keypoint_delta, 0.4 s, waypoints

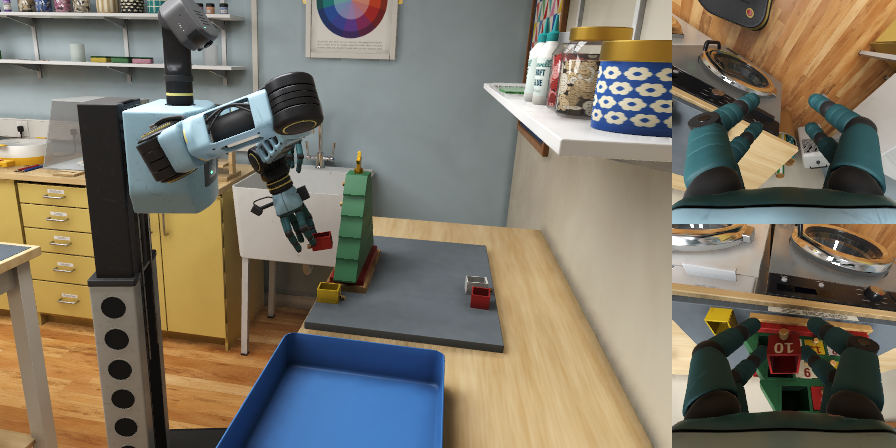R -63 423 1231, 42 91 -2, 4 0 100, 47, tips 18 -32 131, 19 32 131, -19 26 133, -19 -26 133. L -139 336 1686, -1 100 0, -37 0 93, 50, tips 19 33 131, 19 -33 131, -19 -33 131, -19 33 131. Base. Camera 1417, 1 30 95, 100 -2 0

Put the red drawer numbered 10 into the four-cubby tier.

R509502497507497500507497500t500500500i500501500m500487497r500513497 L500500500502500496498500504t500500500i500500500m500500500r500500500 B500500500
